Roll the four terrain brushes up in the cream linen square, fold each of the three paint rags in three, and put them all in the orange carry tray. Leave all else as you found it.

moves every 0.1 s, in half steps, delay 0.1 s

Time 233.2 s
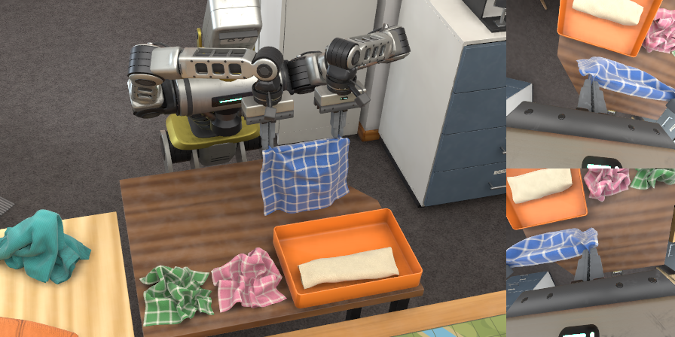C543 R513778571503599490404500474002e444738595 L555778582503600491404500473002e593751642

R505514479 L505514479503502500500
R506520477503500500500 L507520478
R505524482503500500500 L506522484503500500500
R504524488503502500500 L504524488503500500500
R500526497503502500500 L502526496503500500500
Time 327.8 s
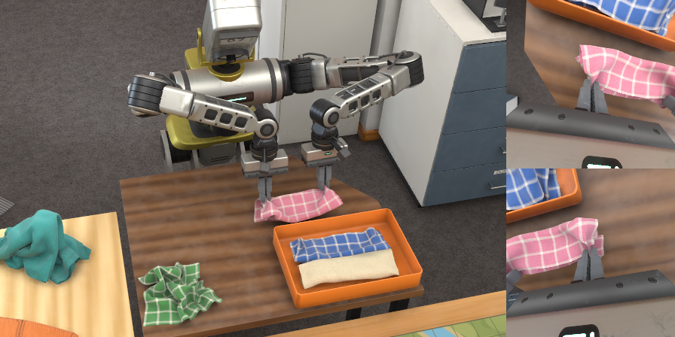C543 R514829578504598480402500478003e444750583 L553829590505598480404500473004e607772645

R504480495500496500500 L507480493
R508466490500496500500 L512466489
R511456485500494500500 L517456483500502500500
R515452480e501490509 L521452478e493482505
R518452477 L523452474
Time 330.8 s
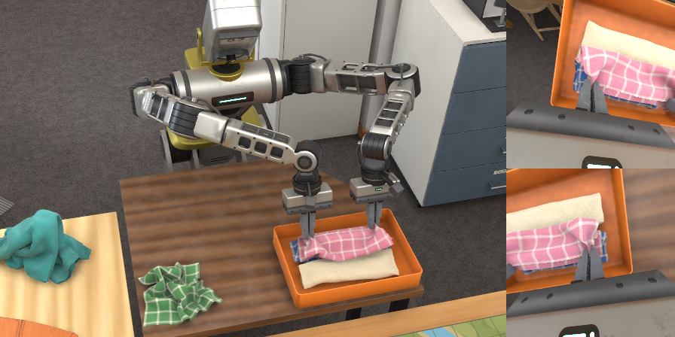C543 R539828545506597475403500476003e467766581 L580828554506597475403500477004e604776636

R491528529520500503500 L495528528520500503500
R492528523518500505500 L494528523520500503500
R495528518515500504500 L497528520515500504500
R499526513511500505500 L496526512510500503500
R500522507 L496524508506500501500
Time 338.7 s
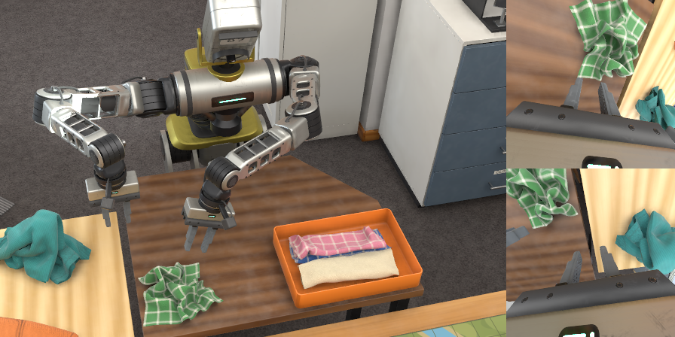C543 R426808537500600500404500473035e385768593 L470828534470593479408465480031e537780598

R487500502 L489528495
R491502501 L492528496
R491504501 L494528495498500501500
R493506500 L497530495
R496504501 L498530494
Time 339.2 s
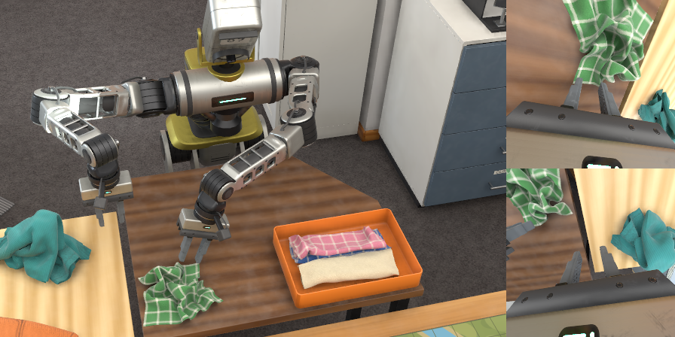C543 R423809537500600500404500473035e383769595 L467836532468592478409463480031e534785598

R498502501 L498522497
R498502501 L499514498
L500508500
hold
L500506500501500502500
hold
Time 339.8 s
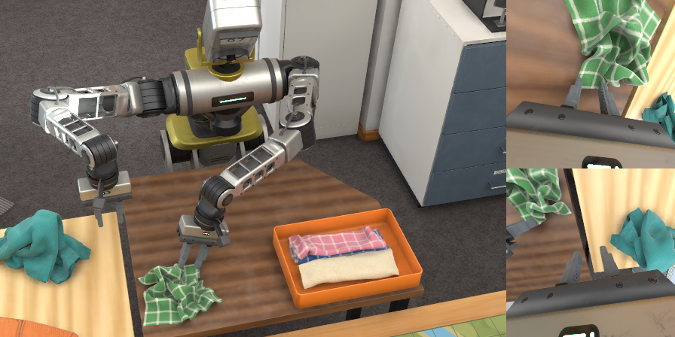C543 R422809538500600500404500473035e382770595 L467840531468592477409463480031e533787597

hold
L505506504500500497500
L510508510502500496500
L519510521505500494500
L525512529506498491500
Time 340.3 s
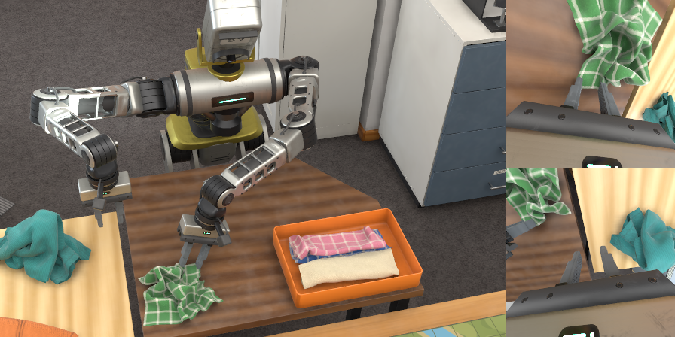C543 R422809538500600500404500473035e382770595 L468840532468592478409464480031e534787597

L526514530508498490500
L527516532508498490500
L530518533508500487500
L533518533508500487500
L530518533509498489500
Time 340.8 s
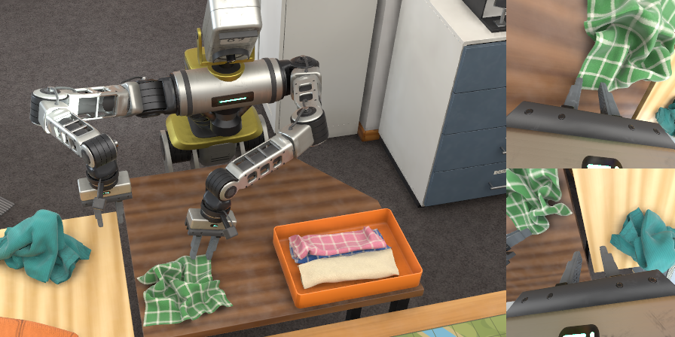C543 R422809538500600500404500473035e382770595 L474841540477596482407473477030e541783598

L531518534511498488500
L531518534510500486500
L531516534510500486500
L533514533510498486500
L531514534510498486500
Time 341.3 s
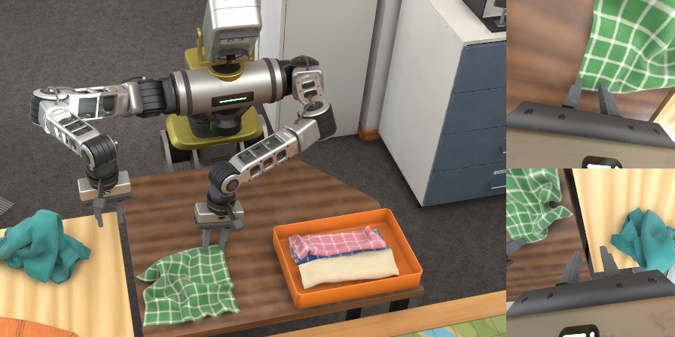C543 R422809538500600500404500473035e382770595 L482842548488599488404485475031e545780598

L527512528508498490500
L518510519505500494500
L510508510504500495500
hold
hold
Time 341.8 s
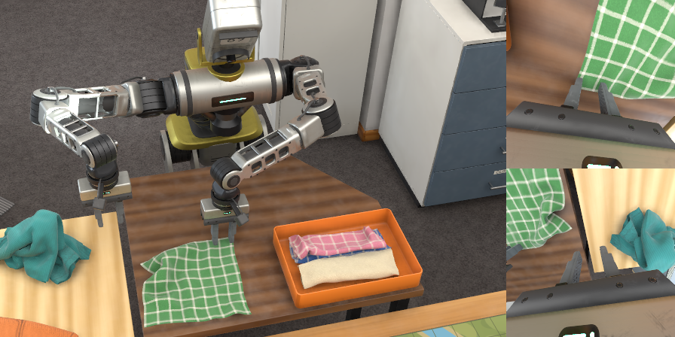C543 R422809538500600500404500473035e382770595 L487842554496600493404494473031e547778599

hold
L502508503503500498500
L503508505505500497500
L503508505505500494500
L505508504505500494496
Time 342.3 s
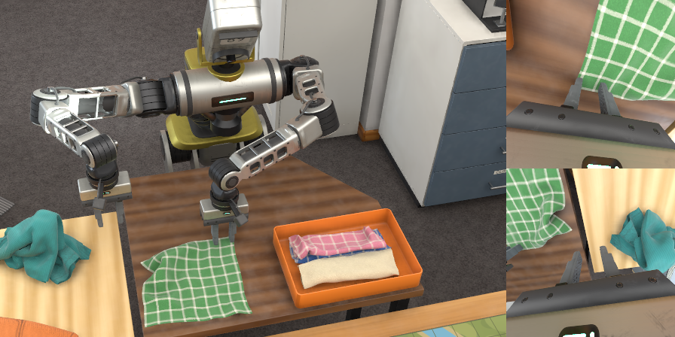C543 R422809538500600500404500473035e382770595 L488842554498600495404497473031e546778599

L505506504
L505506504502500499492
hold
L504506502500500500495
L505506504
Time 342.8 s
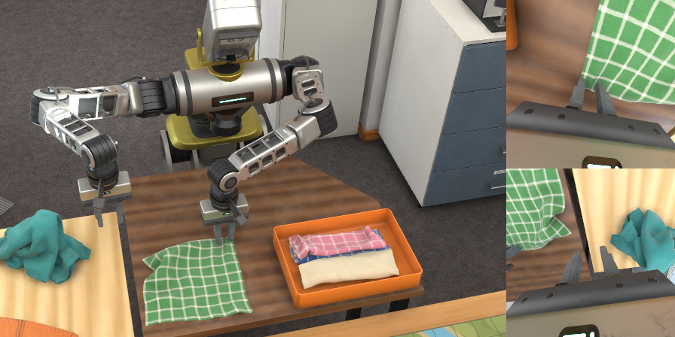C543 R422809538500600500404500473035e382770595 L488843555500600497404500473016e545778599

L505506504500500500494
L505506504
L505506504500500497497
L505506504
L505506504500500500495
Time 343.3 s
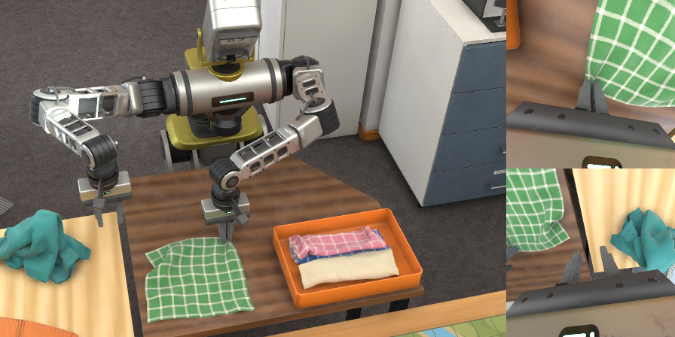C543 R422809538500600500404500473035e382770595 L489843555501600497404500473005e546777599

L505506504
L505506504
hold
hold
hold
R510504503 L505502504
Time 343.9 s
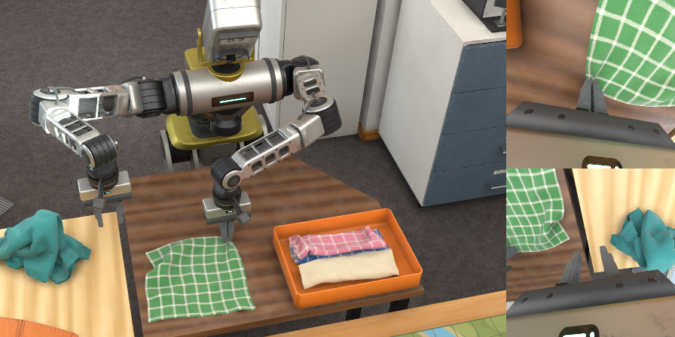C543 R422809538500600500404500473035e382770595 L490843556500600497404499473002e548777599

R521510509 L507498507503500498500
R536516516 L511492512504500499500
R547520521 L513484515504502499500
R551522523e510492493 L515482518504502499500
R548524523 L515486521
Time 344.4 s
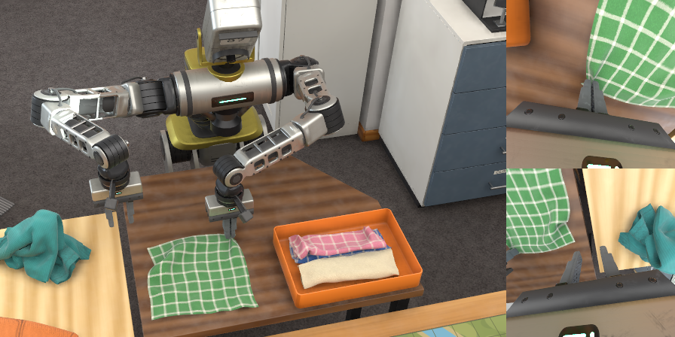C543 R429812541500600500404500473035e383770594 L492841558501600499404500473002e550776600

R545524522 L516490523
R545524522 L516492523
R542522522 L520494525502498499500
R541522520 L520496528
R541524520 L520496532500498500500
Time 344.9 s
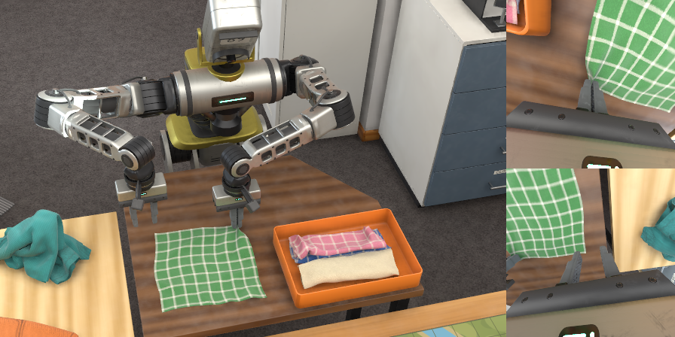C543 R442818547500600500404500473035e386769591 L496838564501600500404501473002e556773602

R540526518e518492487 L523496533500498500500
R537524518 L524498534
R534524517 L523500536502496499500
R526520513 L518500529
R516512508 L514498520500498500500
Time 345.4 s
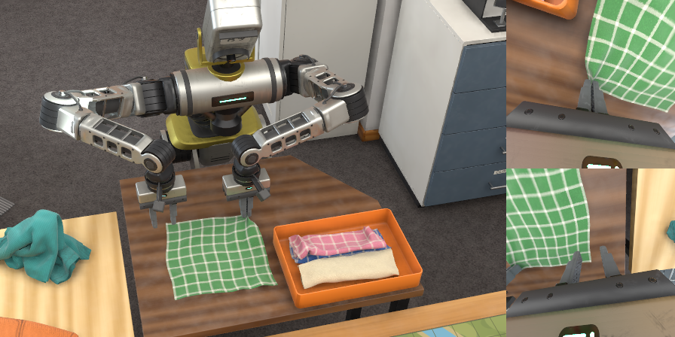C543 R452825552500600500404500473035e390768588 L502837574501600500404501471002e565770605

R508506504 L507500510
hold
R500500500
L500500500
R500500503
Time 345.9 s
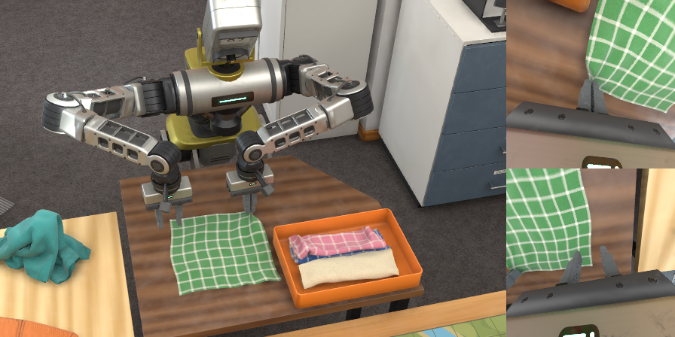C543 R454827553500600500404500473035e391768587 L504837576501600500405501470002e568769607

R503508515
R509518533500504500500
R512530552500506500500
R513540564500506500500e493502505
R512542555500506500500
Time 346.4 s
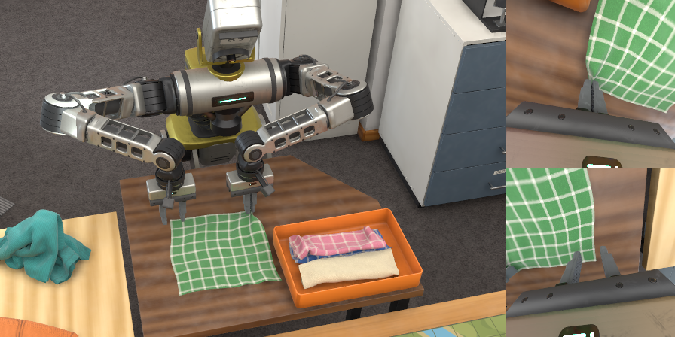C543 R456832562500600500403500476035e390769588 L504837576501600500405501470002e568769607

R509540538
R506538523
R502532513
R500522507
R500516503
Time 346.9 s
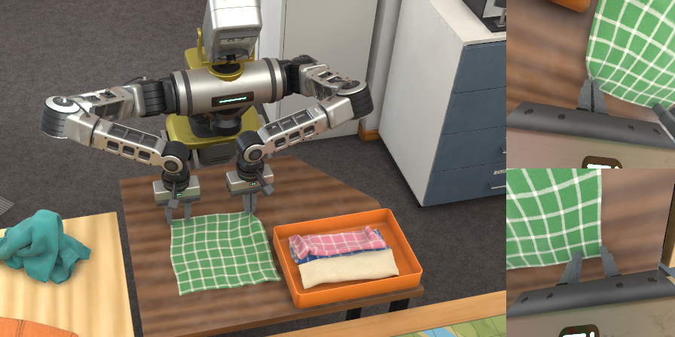C543 R458841570500600500403500478035e390770587 L504837576501600500405501470002e568769607

hold
R500502500500500500497
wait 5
R500504500
hold
hold
R501504502502500499496
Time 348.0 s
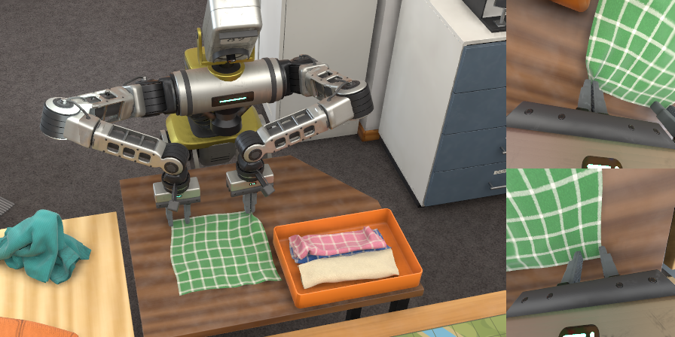C543 R458843570500600500402500478032e390771586 L504837576501600500405501470002e568769607

R503506500
R503504500501500502494
R504504502
R504504502500500500495
R504506502
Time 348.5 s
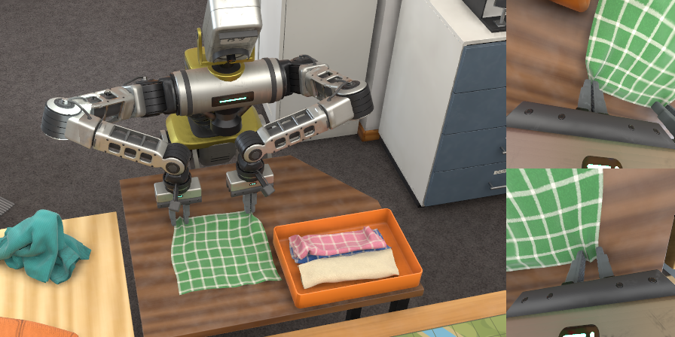C543 R459843570500600500402500478017e391771586 L504837576501600500405501470002e568770607

R503506500500500500494
R504506502
R504504502500500500497
R504504502
R503506500503500500495
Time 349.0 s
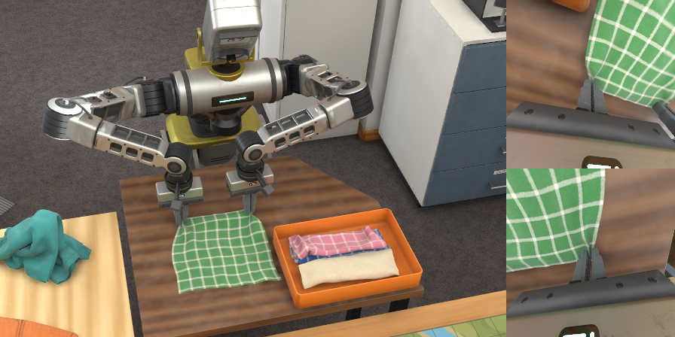C543 R460843570500600500402500478006e391771586 L504837576501600500405501470002e568770607

R504506502
R503504500500500500500
hold
hold
hold
R502496499 L500498500500504500500
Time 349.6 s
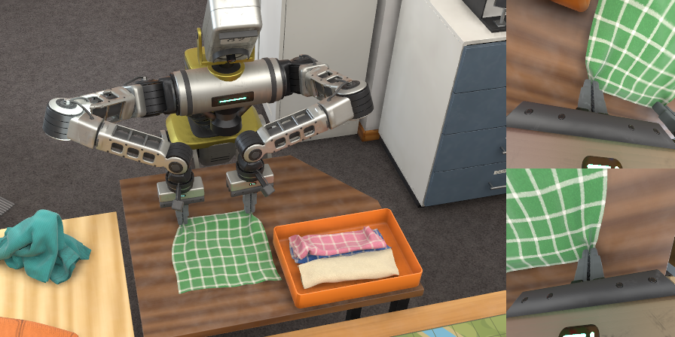C543 R461843570500600500402500478002e392771585 L504837576501600500405501470002e568770607

R503484498500502500500 L500492500500508500500
R504466495500504500500 L500482500500514500500
R504450492500506500500 L500472500500516500500
R505440489 L499464498500512500500
R506434488 L500456497500506500500
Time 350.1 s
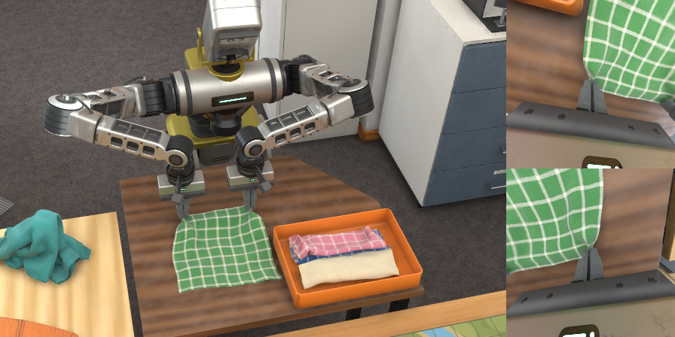C543 R461834569500600500402500481002e392768586 L504833576501600500402501480002e568769607

R508426487e510470510 L502442496
R510420486497498500500e511468512 L505426494497498500500e495464518
R511416485494494499500e512468511 L509414491496496498500e496458522
R513416484494494499500e516470508 L511410488494494499500e495460521
R515420482494494499500e519470506 L514416488494494499500e497466520
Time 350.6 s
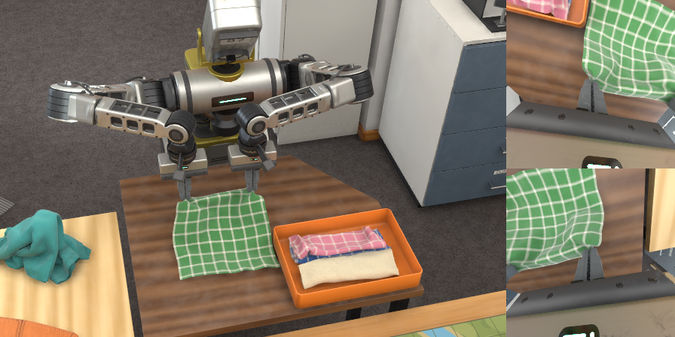C543 R464813565501600497402500478002e395761589 L505814574501600498402501479002e567761611

R517426483e523472506 L518422490494496499500e497470520
R525428487494496499500e531470503 L524426493496496498500e501472522
R536430489494496499500e539468500 L534428493495496496500
R546434492494496499500e548466498 L544434496493496497500
R554442494496496498500e553468499 L552440498
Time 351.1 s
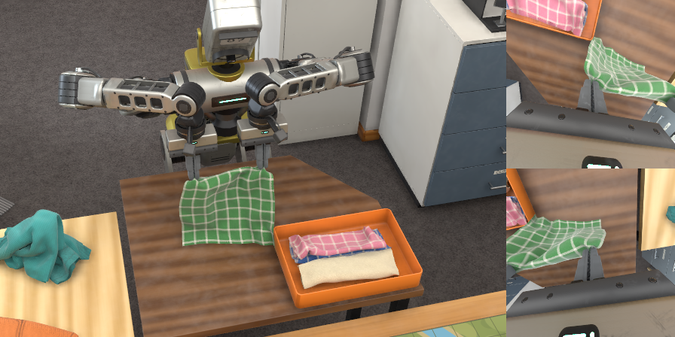C543 R471793561502600493403500475002e402753590 L512793572503600493403501475002e567753617

R559454497496498498500 L557452501497498500500
R559468500 L558468503497498500500
R557484504497500500500 L558484506
R559494507 L558494506
R560498509 L559498507
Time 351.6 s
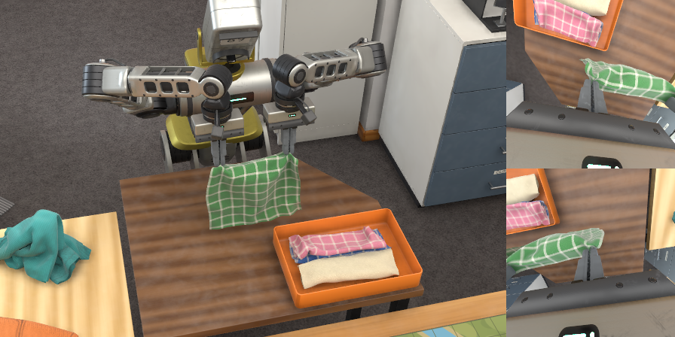C543 R487784562502599490404500473002e417746589 L527783573503599490404500474002e576751623

R563500510e555490498 L563498510
R567500512502498499500e559490500 L567498512e539502534
R568500513e563492502 L568500513502500499500e534494542
R569500515 L569498515e536500541
R570500517503500500500 L569498515e536510534
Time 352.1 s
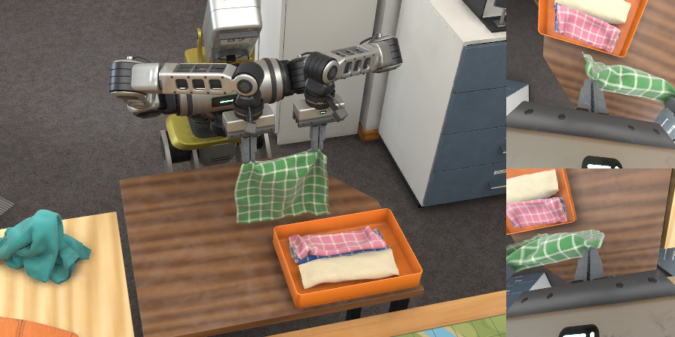C543 R504783565503600491404500473002e433744588 L545783576503600491404501474002e587752632

R556500514 L556500514503500500500e528510526
R539500510 L539500510e517502520
R516500506 L518498505e506496513
R504500502
hold
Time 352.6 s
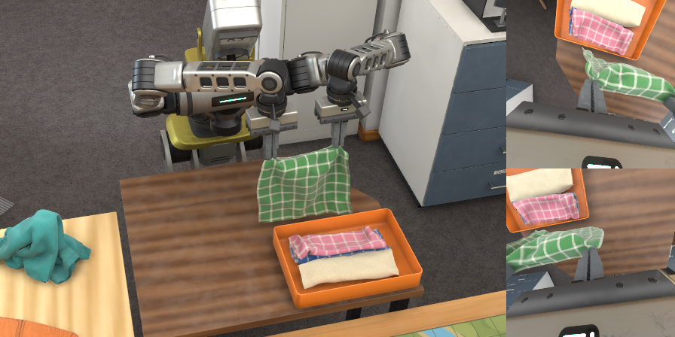C543 R515783568502600492404500473002e446743590 L556783579503600492404501474002e593753638

hold
hold
hold
hold
hold
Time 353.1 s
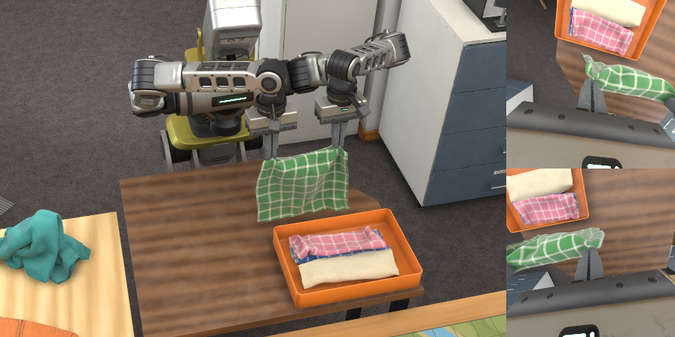C543 R515783568502600492404500473002e446743589 L556783579503600492404501474002e593753638

hold
hold
hold
hold
hold
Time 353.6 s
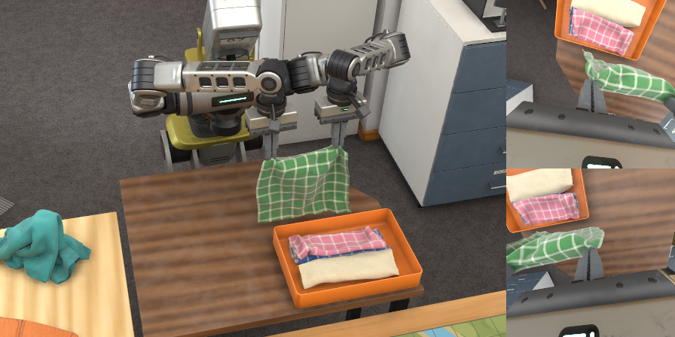C543 R515783568502600492404500473002e445743590 L556783579503600492404501474002e593753638

hold
hold
hold
hold
hold
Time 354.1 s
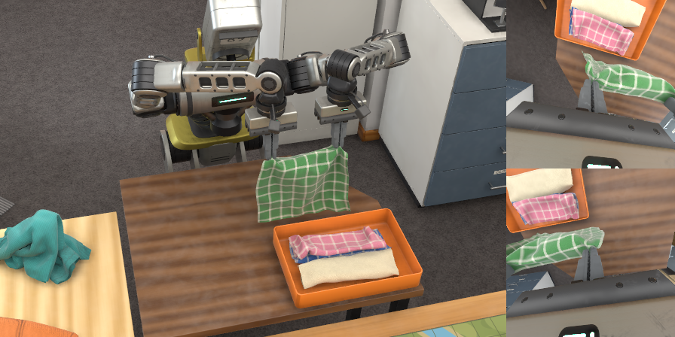C543 R515783568502600492404500473002e445743590 L556783579503600492404501474002e593753638

hold
hold
hold
R500504500 L500506500
R500510500 L501512502
R497516500503500500500 L502520503501500502500
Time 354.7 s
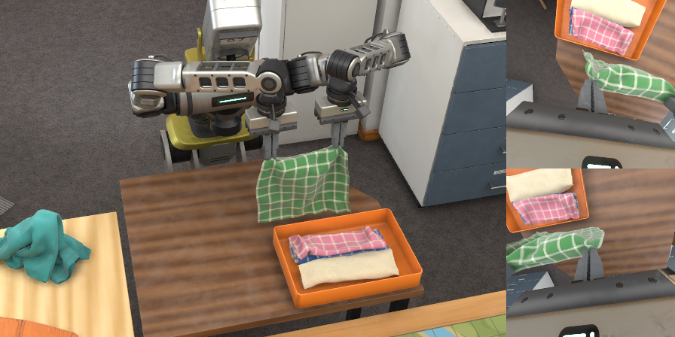C543 R515784568502600492404500473002e445743589 L556783579503600492404501474002e593753638

R496522501 L501526504
R496526505503500500500 L500528507503498500500
R495528513503500500500 L498528514503498500500
R492528520504500502500 L495528521504500502500
R492524527 L494526526
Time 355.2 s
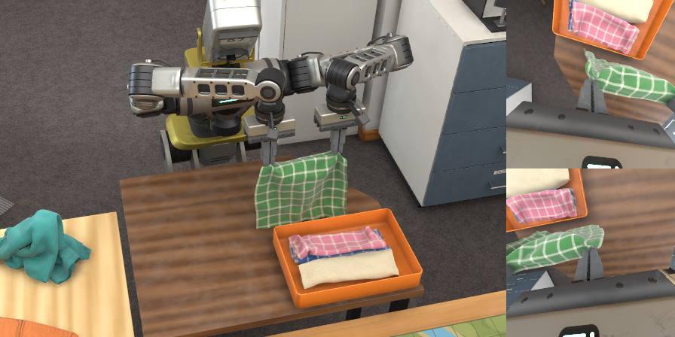C543 R514790569502600494404500473002e443745587 L556790581502600494404500473002e596756639

R491522533503500500500 L491522533503500500500
R490520539504500499500 L490520539503500500500
R489522537506500501500 L490522539504500502500
R491526536506500501500 L491526536506500501500e512506516
R491530533504500502500 L491530533506500501500e508504514
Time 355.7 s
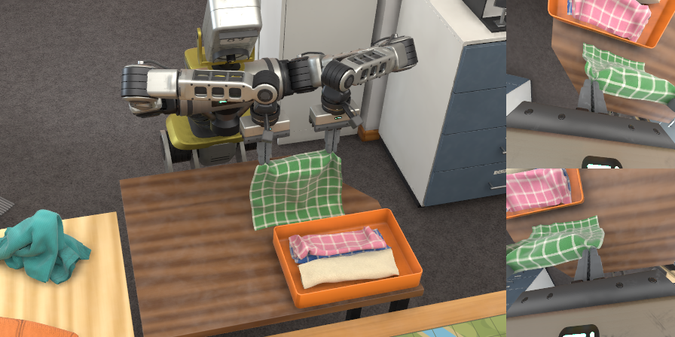C543 R511796578501600498404500473002e440745587 L554796590501600496404500473002e600759643

R490530531504500502500 L490530531506500501500
R490530531503500500500e491498501 L492530530
R492530530e490496502 L492530530
R492530530e494498502 L492530530
R492530527 L494530526
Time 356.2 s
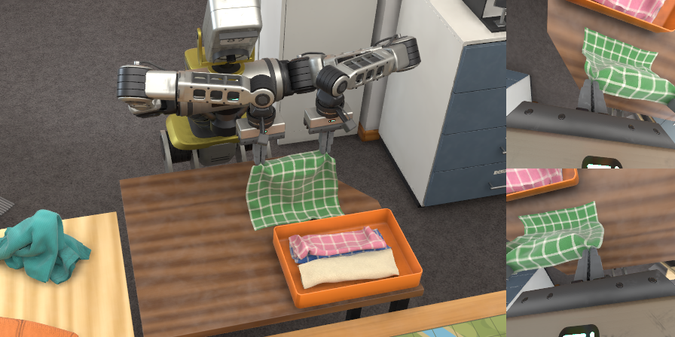C543 R509804586500600500404500473002e437745587 L551804598500600500404500473002e603761647

R495524521 L495524521
R495516513 L495516513
R497508507 L497508507
hold
hold
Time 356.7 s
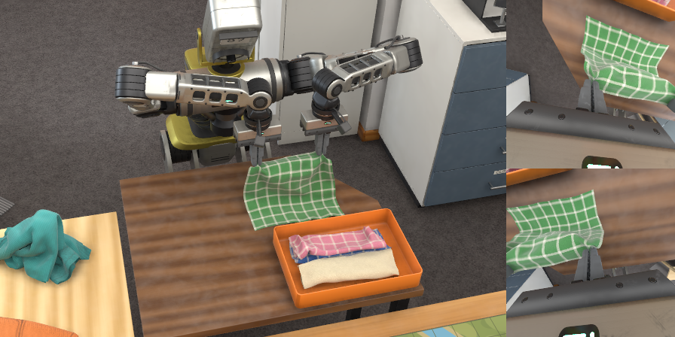C543 R508810591500600500404500473002e436746586 L550810603500600500404500473002e605764649

hold
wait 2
R501506494 L503508493
R502514489 L504516488500502500500
R505526479500502500500 L507524478
R506532474 L509530471500502500500
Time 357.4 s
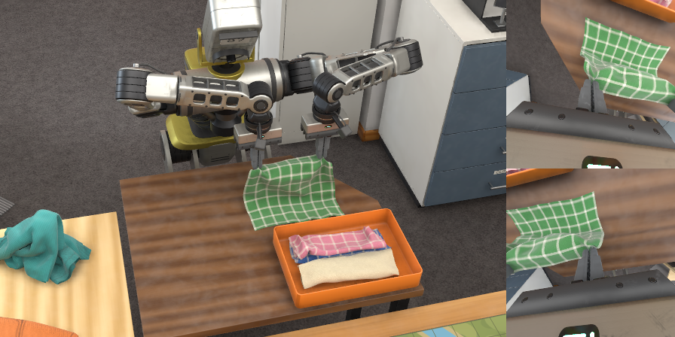C543 R508812590500600500404500473002e437746586 L550812601500600500404500474002e605764648

R507534468500502500500 L512534465500502500500
R509530467500502500500 L511532463
R509528464500502500500e510514490 L511528463499504498500
R509528464500502500500 L511526460e495504482
R509526464 L513526459500502500500e493504480
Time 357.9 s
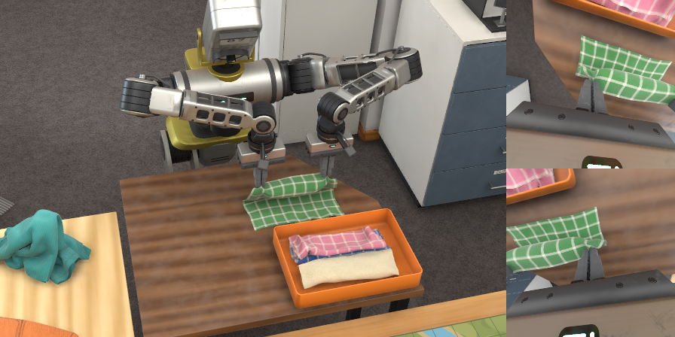C543 R510820581500600501403500475002e439751582 L553821592500600500403500476002e604768643

R510524461499502498500 L512524458500502500500
R511522460499504498500 L512522458
R511520460 L512518458497502500500
R510514469500502500500 L510514466
R505508479 L507508475500502500500
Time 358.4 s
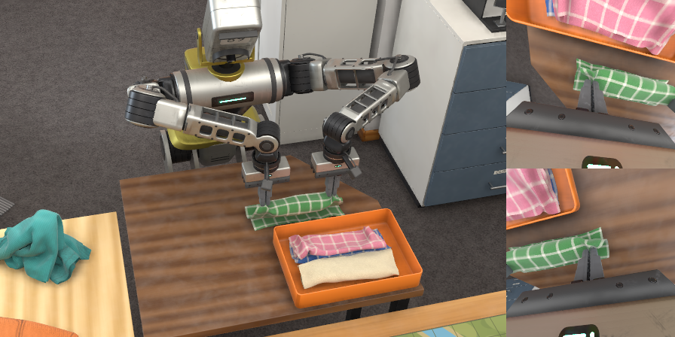C543 R513826571500600501403500477002e443756579 L557826580500600500403500477002e602770637

R502504489 L504504488
hold
hold
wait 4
L501498502
hold
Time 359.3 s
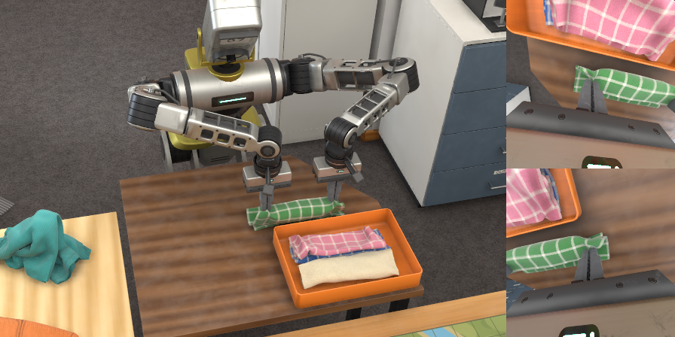C543 R514827569500600501402501478002e444758578 L557827578500600500402500478002e601771635

L500498500
hold
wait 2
R500506503 L500506503
R497512507 L499514508
R496522512 L498522514
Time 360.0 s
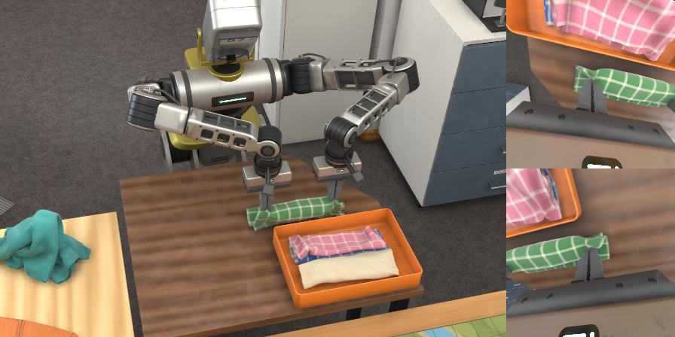C543 R514828569500600501402501478002e444758578 L557827578500600500402500478002e602771635

R496528515 L497528517
R497528520 L495528521
R495522521500498500500 L494524523500498500500
R494518523 L496520525e506500513
R493518525e501494504 L494518526
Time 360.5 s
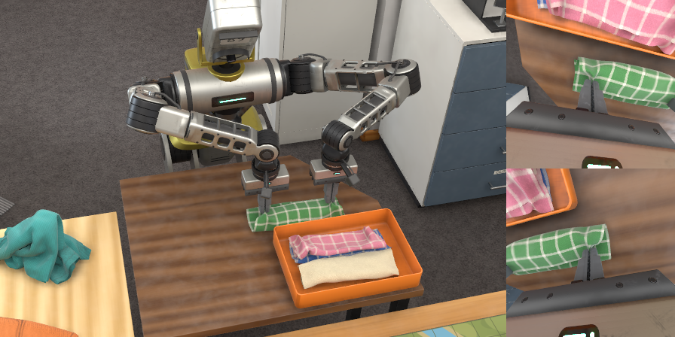C543 R513834573500600500403500477002e443759577 L556834583500600500403500477002e604774637

R493516522 L493514522
R494514516 L495514518
R497510510 L496512512
R499508506 L499508506
hold
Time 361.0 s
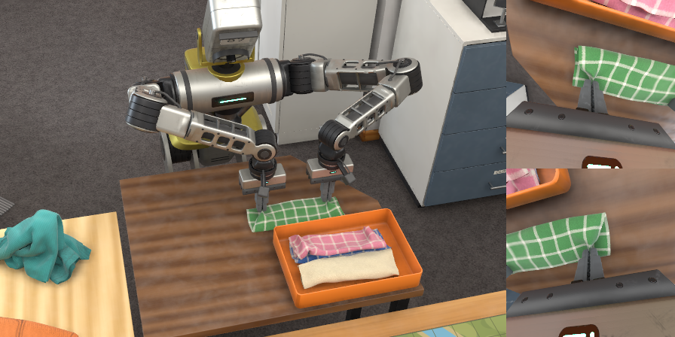C543 R511838578500600500403501477002e443758577 L555838588500600500403500477002e605774639

L500502500
hold
hold
hold
R497500500500498500510 L503500500500498500510
R494500499500498500512 L504500499500498500512
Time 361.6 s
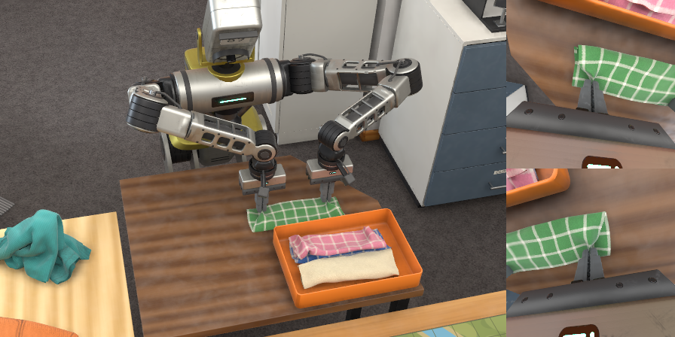C543 R511839578500600501403500477002e444759577 L555839589500600500403500477002e605775639

R492502499 L508500501
R490502497500500500510 L510500503500500500510
R490500497 L510500503
R492500499498500501510 L508500501499502498510
R494494499492500499500 L506494501490500497500
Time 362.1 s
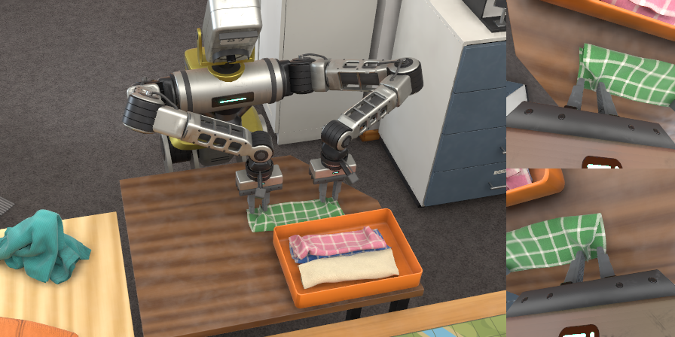C543 R509839578500600500403500476034e442759577 L557839589500600500403500476034e606775641

R496488501482500495504 L502488503483500497504
R495486503479500495500 L502486503480500497500
R497488502482500495500 L502488503482500495500
R498492501489500498500 L501492502488500496500
hold
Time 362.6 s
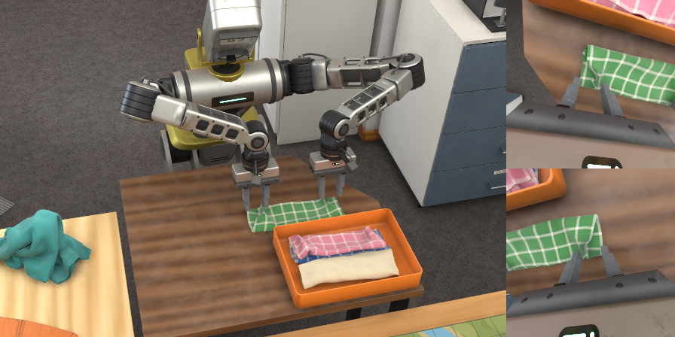C543 R508836578504599486403500476038e440753580 L558836590504599485403500477038e608775646

hold
hold
R502504503497502500500 L495504503497500500500
R505508507494504499500 L492508506494502499500
R506514508494506499500 L491514509494502499500
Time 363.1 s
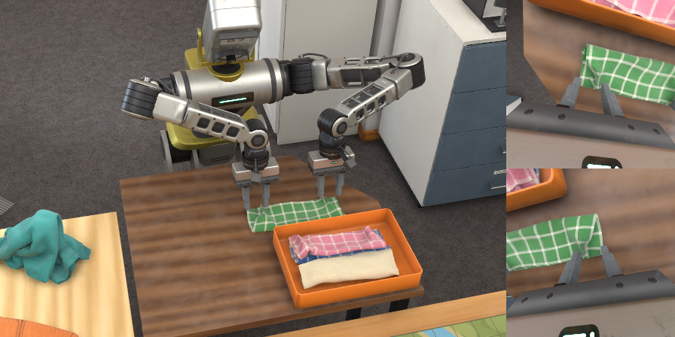C543 R508836579504599484403500477038e441752581 L557836590504598483403500477038e609775647

R506518508494504499500 L493520507494502499500
R505522507496502498500e516496506 L493522505
R501520504 L497520502
R501516502 L498516501
R500512500 L500512500
